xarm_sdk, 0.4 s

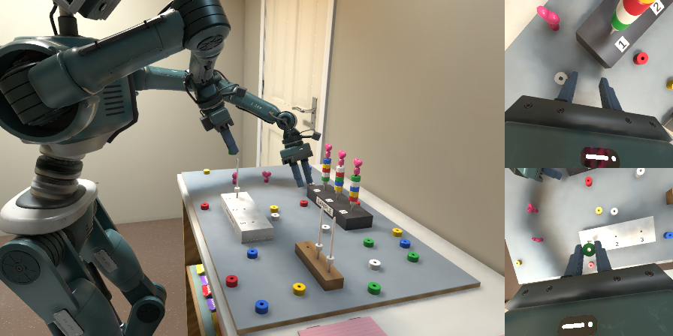R 399 73 198, 41 10 -91, 22 -97 -1, 22. L 642 211 46, 28 -31 -91, -73 -68 0, 40. Base. Camera 367 -906 460, 8 95 -31, 100 -8 2
right.set_servo_cartesian([398.7, 72.9, 198.0, -179.5, -25.0, 12.7])
right.set_gripper_position(169)
left.set_servo_cartesian([641.6, 211.2, 46.4, 179.8, -24.6, -46.8])
left.set_gripper_position(312)
base.move(0.0, 0.0, 0.0)

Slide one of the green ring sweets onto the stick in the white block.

right.set_servo_cartesian([412.2, 76.0, 189.5, -179.5, -25.0, 12.7])
right.set_gripper_position(152)
left.set_servo_cartesian([657.7, 226.9, 57.2, 179.7, -24.6, -29.5])
base.move(0.0, -0.1, 0.0)
